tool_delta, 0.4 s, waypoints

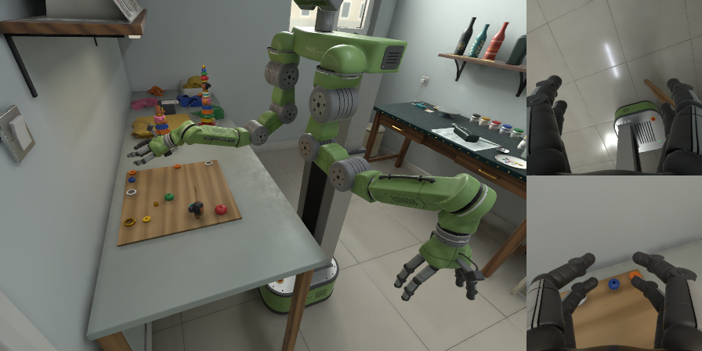R -496 521 895, -91 42 -2, -3 -1 100, 46, tips 18 -31 146, 18 31 147, -18 31 147, -18 -31 147. L 434 540 344, 9 98 -17, -100 9 1, 126, tips 18 74 147, 18 -74 147, -18 -74 147, -18 74 147. Base. Camera 664, 2 56 83, 100 -4 0

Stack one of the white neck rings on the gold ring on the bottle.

R444412547517500493499t500500500i500500501m500500500r500500500 L500500500500500500500 B500500500
